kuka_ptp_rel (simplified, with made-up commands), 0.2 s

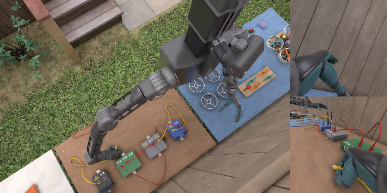R joints -3 79 -62 48 -10 75 68, 157 -633 -5, -31 33 -89, 74 67 -1, 1, tips 18 34 105, 19 57 107, 6 43 69, -10 40 60. L joints -42 29 -15 134 -49 -4 119, 351 97 191, 44 -80 -40, -89 -32 -34, 96, tips 15 12 123, 21 -106 124, 4 -106 125, -13 -107 122. Torso joints 440. Base. Camera 333 -471 1530, -25 13 -96, 50 87 -2

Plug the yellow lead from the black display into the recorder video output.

R: PTP_REL {A1 -0.50, A2 1.22, A3 0.02, A4 1.39, A5 0.68, A6 -0.30, A7 0.02}
R: GRIP(0.0)
R: SET_thumb({thumb_x 2.0, thumb_y 16.6, thumb_z -10.1})
R: SET_index({index_x 3.7, index_y -14.3, index_z -10.1})
R: SET_middle({middle_x 0.2, middle_y 0.0, middle_z -1.0})
R: SET_ring({ring_x 0.0, ring_y 1.0, ring_z 0.0})
L: PTP_REL {A1 0.07, A2 -0.06, A3 -0.10, A4 -0.04, A5 -0.03, A6 -0.02, A7 -0.03}
